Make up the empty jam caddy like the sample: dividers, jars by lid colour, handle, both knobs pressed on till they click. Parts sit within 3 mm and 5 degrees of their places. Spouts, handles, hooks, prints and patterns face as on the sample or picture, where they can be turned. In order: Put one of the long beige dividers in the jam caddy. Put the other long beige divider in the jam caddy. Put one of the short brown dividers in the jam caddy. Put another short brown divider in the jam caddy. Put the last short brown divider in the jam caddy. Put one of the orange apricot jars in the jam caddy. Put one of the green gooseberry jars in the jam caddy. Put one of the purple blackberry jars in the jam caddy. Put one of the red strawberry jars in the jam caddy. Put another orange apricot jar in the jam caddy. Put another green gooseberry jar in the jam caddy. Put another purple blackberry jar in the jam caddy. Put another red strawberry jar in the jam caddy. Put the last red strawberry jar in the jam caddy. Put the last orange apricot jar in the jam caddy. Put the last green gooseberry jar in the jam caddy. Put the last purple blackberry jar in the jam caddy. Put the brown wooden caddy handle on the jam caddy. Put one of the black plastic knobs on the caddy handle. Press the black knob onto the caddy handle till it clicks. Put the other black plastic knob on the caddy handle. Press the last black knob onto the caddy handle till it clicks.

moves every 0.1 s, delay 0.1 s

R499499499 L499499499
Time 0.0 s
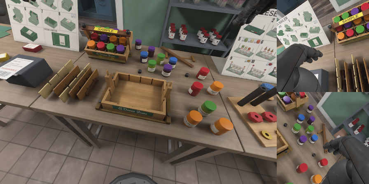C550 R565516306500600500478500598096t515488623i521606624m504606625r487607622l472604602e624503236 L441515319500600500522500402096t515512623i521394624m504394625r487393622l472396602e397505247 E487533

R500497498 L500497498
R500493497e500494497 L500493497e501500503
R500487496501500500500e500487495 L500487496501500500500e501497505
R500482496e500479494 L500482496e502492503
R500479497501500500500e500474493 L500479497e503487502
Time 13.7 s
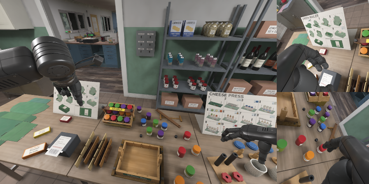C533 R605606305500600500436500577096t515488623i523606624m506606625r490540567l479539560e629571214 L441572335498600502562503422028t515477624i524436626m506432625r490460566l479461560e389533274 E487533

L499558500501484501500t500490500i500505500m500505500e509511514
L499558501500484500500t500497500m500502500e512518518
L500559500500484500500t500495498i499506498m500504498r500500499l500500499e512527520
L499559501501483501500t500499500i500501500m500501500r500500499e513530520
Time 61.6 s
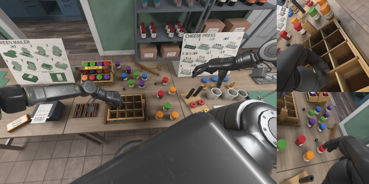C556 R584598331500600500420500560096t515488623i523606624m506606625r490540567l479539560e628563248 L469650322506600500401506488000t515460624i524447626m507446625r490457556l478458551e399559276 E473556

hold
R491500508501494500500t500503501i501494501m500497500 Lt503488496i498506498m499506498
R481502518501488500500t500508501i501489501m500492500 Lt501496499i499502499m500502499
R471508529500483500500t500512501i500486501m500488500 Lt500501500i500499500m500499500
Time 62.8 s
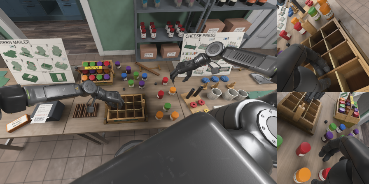C556 R563625353498600500400498507049t515515624i524579626m507579625r490540567l479539560e625555291 L469648322506600500401506488009t515465625i524441626m507441625r490458557l478459553e399557276 E473556

R499529500501485500500t500501500i500499500m500499500 L500448499r500500506l501501504
R499514499501490500500t500504500i500498500m500497500 L499442499i500500499r500501505
R499504498t499500500i500501500m500499500 L498441497r500500504
Rt499500500 L492443493500500501500t500501500r500500502l500500501
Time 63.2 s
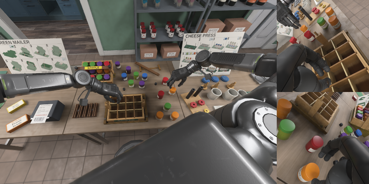C556 R562638353497600500401497486046t515516624i524576626m506577625r490540566l479539560e619553302 L469629322506600500401506488009t515465625i524441626m506441625r490460564l479461558e397543273 E473556

Rt500499500m500501500 L483449488l500500501
L470459480499500501500r500500501
L460471474
L454483469500500501500
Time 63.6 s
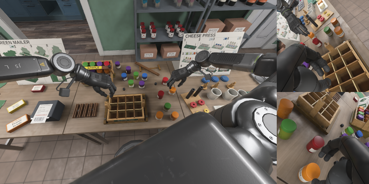C556 R562638353497600500401497485046t515516624i524577626m506577625r490540566l479539560e619553302 L460607317504600500401504488010t515466625i524440625m506441625r490460566l479461559e387527260 E473556

L452491468
L451496467
L451499467499501501500
L451500468
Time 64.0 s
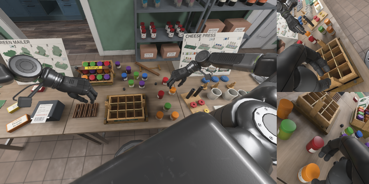C556 R562638354497600500401497485047t515516624i524577626m506578625r490540566l479539560e620553302 L443604306504600501401504487010t515466625i524440625m506441625r490460566l479461559e379526246 E473556

L451500468500500502500e481514452
L450500468e482521448
L450500467e486523449
L450500468499500501500
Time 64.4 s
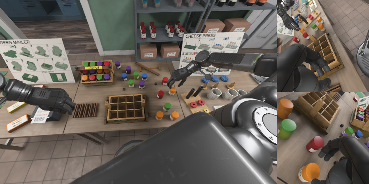C556 R563638354497600500401497485047t515516624i524577626m506578625r490540566l479539560e620553302 L423604293502600501401502488010t515466625i524440625m506441625r490460566l479461559e370532225 E473556

L451500468499500502500
L452500469e498518459
L454499471
L462500476
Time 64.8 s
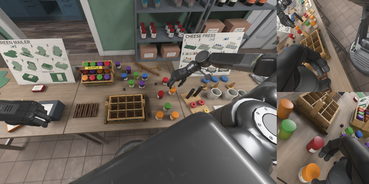C556 R563638354497600500401497485047t515516624i524577626m506578625r490540566l479539560e620553303 L401604279501600501401501487010t515466625i524440625m506441625r490460566l479461559e368541203 E473556

L473500484
L486500492
L495499498
hold
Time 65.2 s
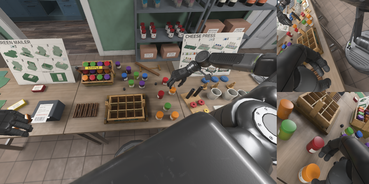C556 R563638354497600500401497485047t515516624i524577626m506578625r490540566l479539560e620553303 L392604273501600500401501488010t515466625i524440625m506441625r490460566l479461559e369543198 E473556

hold
hold
R500509500
R500519501500501500500
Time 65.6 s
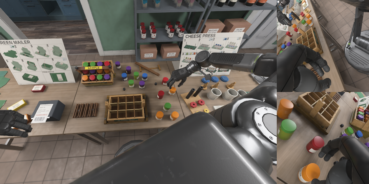C556 R563638354497600500401497485047t515516624i524577626m506578625r490540566l479539560e619553303 L392604273500600500401500488010t515466625i524440625m506441625r490460566l479461559e368543198 E473556

R500523501
R500519501
R500511500e496503504
Re499503500
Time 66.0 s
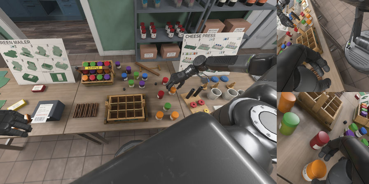C556 R563646354497600500401497486047t515516624i524577626m506578625r490540566l479539560e617554307 L392604273500600500401500488010t515466625i524440625m506441625r490460566l479461559e369543198 E473556

hold
hold
hold
Rt500505500i500495500m500495500
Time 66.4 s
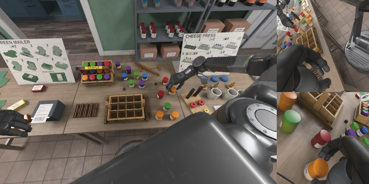C556 R563647354497600500401497486047t515516624i524577626m506578625r490540566l479539560e617554307 L392604273500600500401500488010t515466625i524440625m506441625r490460566l479461559e369543199 E473556

hold
Rt500505500i500494500m500495500
Rt500504500i500494500m500495500
Rt500499500i500499500m500495500
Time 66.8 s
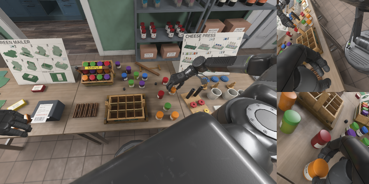C556 R563647354497600500401497486038t515520624i524572626m506572625r490540566l479539560e617554307 L392604273500600500401500488010t515466625i524440625m506441625r490460566l479461559e369543198 E473556

Rm500495500
Rt501507499i499496499m500498499
Rt501515497i499493498m500497498r500500497l500500497
Rt501513498i500494499m500498499l501500497
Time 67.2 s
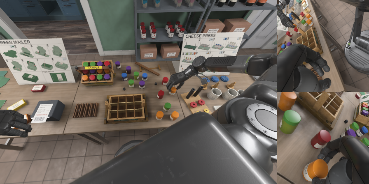C556 R563647354497600500401497486035t515520624i523570625m506570625r490540565l478539559e617554307 L392604273500600500401500488010t515466625i524440625m506441625r490460566l479461559e369543198 E473556

Rt501512498i500494499m500496499r500500497
R499493499t501513498i499493499r500500497l501501498
R499482499m500495498l501500498
R492469499r500500497l500500498
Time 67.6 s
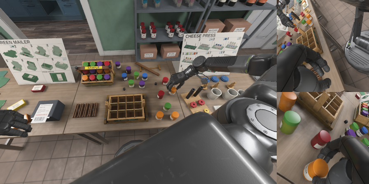C556 R563644354497600500401497486035t515521624i524571626m507571625r491540561l479540556e618554305 L392604273500600500401500488010t515466625i524440625m506441625r490460566l479461559e369543198 E473556

R480461497i499492498m499494498r500500497l500500498
R464463496t501515497i499491498l500500498
R452474494t501517496i499490498m500493498r499501498l500501498
R445486493r499501498l500501498
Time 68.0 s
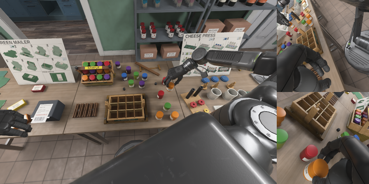C556 R550631353497600500401497486034t515521624i524570626m506570625r491540558l479540553e618553305 L392604273500600500401500488010t515466625i524440625m506441625r490460566l479461559e368543199 E473556

R443493492
R444497489r500501499
R444499484l500501499
R446499479e476497527
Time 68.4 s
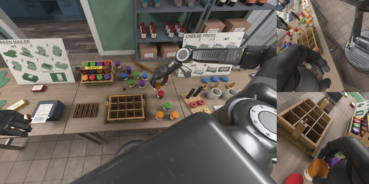C556 R530630349498600500401498486034t515521624i524571626m507570625r490541557l479541552e613552312 L392604273500600500401500488010t515466625i524440625m506441625r490460566l479461559e369543198 E473556

R448498475r500501499e474496526
R450498471e472494526
R453499467
R454498465r499502499
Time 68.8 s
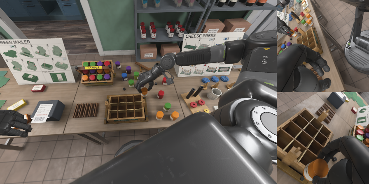C556 R509630339498600500401498486034t515521624i524571626m507570625r490542556l478542551e603551323 L392604273500600500401500488010t515466625i524440625m506441625r490460566l479461559e369543198 E473556

R456498465
R462498469500500500500
R472499477
R483498486500500501500
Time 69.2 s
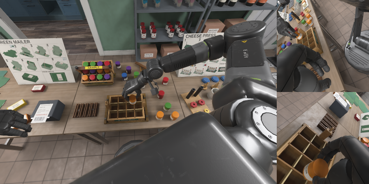C556 R492630326498600500401498486034t515521624i524571626m507570625r489543556l478542551e589549333 L392604273500600500401500488010t515466625i524440625m506441625r490460566l479461559e369543198 E473556

R494499494
hold
hold
R501498500
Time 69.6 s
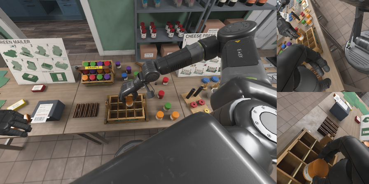C556 R489630323497600500401497486034t515521624i524571626m507570625r489543556l478542551e585550335 L392604273501600500401501488010t515466625i524440625m506441625r490460566l479461559e369543198 E473556

R501499500
R501505500e498500501
R502512500499501500500e495502502
R502519500e495509502 Le500498500
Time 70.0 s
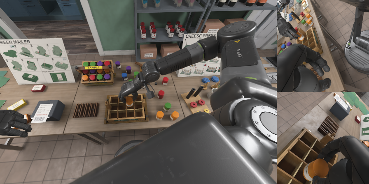C556 R489632323497600499401497486034t515521624i524571626m507570625r489543556l478542551e584550336 L392604273501600500401501488010t515466625i524440625m506441625r490460566l479461559e369543198 E473556

R502524501e494513502
R501524500
R501523500
R501517499
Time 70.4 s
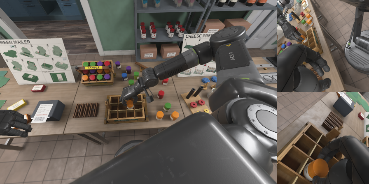C556 R489641324497600499401497486034t515521624i524571626m507570625r489543556l478542551e582555336 L392604273501600500401501488010t515466625i524440625m506441625r490460566l479461559e369543198 E473556

R501511499
R500504500
R500500500
hold
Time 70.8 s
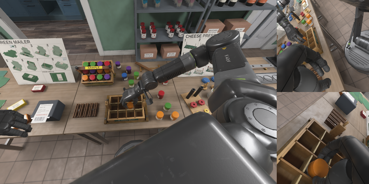C556 R489646324497600499401497486034t515521624i524571626m507570625r489543556l478542551e581558337 L392604273501600500401501488010t515466625i524440625m506441625r490460566l479461559e369543198 E473556

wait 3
R503499500
hold
hold
R501499499
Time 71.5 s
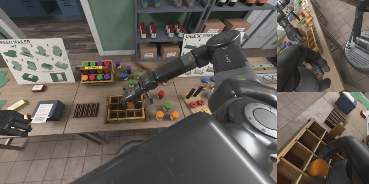C556 R490646324497600499401497487034t515521624i524571626m507570625r489543556l478542551e581558337 L392604273501600500401501488010t515466625i524440625m506441625r490460566l479461559e369543198 E473556

hold
hold
R500499500
R499499500t503517496
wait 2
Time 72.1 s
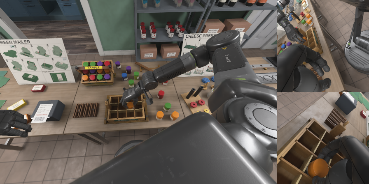C556 R489646324497600499401497486034t515521624i524571626m507570625r489543556l478542551e581558337 L392604273501600500401501488010t515466625i524440625m506441625r490460566l479461559e369543198 E473556

hold
Rt500509499i499495499m500497499
Rt499500500i500499500m500500501
Rt500499500i500501500m500501500
Rt500499500i500502500m500502500
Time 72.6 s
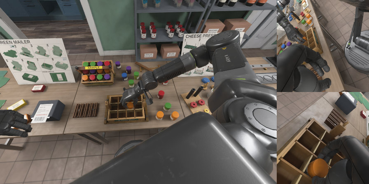C556 R489646324497600499401497486036t515520625i524571626m507571626r489543556l478542551e581558337 L392604273501600500401501488010t515466625i524440625m506441625r490460566l479461559e369543198 E473556

Rt500499500i500503500m500503500
Rt500498500i500503500m500503500
Rt500496500i500505500m500505500r500498504l501498502
Rt500497500l501498503
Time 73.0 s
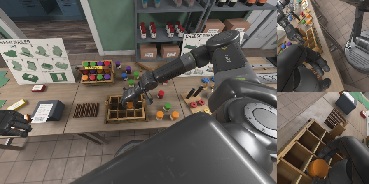C556 R489646324497600499401497486043t515517625i524575626m507575626r490543556l478541551e581558337 L392604273501600500401501488010t515466625i524440625m506441625r490460566l479461559e369543198 E473556

Rt500499500r500498507l501498506
Rr500500504
R501494500r500500504
R501484500l500500502
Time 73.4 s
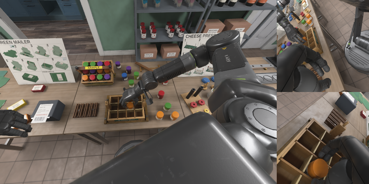C556 R489645324497600499401497486046t515516625i524578626m507577626r490541562l479539557e581558337 L392604273501600500401501488010t515466625i524440625m506441625r490460566l479461559e369543198 E473556

R502480511r500500502l500500502
R504483529r500500502e506488498
R507490544500499500500e507496497
R508495551500498500500r500499501e506505497
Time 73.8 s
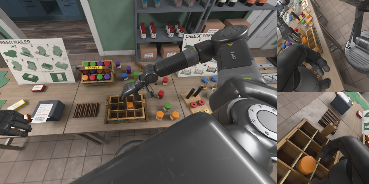C556 R491639334497600499401497486046t515516625i524578626m507577626r490541565l478539559e584554336 L392604273501600500401501488010t515466625i524440625m506441625r490460566l479461559e369543199 E473556

R508498553500497500500e501509499
R508499553500497500500r500499501
R508499552501496500500
R508500552501496500500
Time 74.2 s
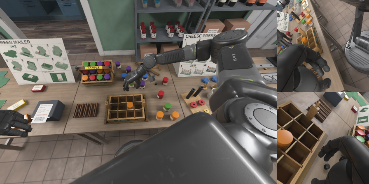C556 R494638356497600499402497482046t515516625i524578626m507577626r490540566l478539559e583559336 L392604273500600500401500488010t515466625i524440625m506441625r490460566l479461559e369543198 E473556

R508499551501497500500l500500501
R508499552500497500500
R508499552500497500500e473509508
R508500549501497500500e468508509
